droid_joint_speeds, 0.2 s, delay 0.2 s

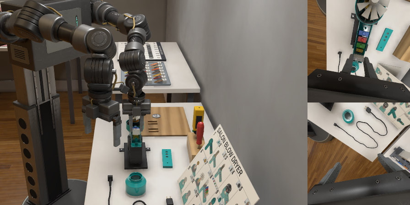R joints 110 20 -137 50 -70 39 -148, 670 -368 350, 0 0 -100, 100 -5 0, 110. L joints 90 -14 -113 54 -71 13 109, 564 -49 195, 0 -1 -100, 78 62 -1, 30. Torso joints 853. Base. Camera 1304 -1054 900, -50 76 -43, 83 56 2

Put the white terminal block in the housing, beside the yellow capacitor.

[0.00, 0.00, 0.00, 0.00, 0.00, 0.00, 0.00, 0.00, -0.16, -0.07, -0.12, -0.20, 0.07, -0.02, -0.09, 0.76, 0.000, 0.000, 0.000, 0.00]
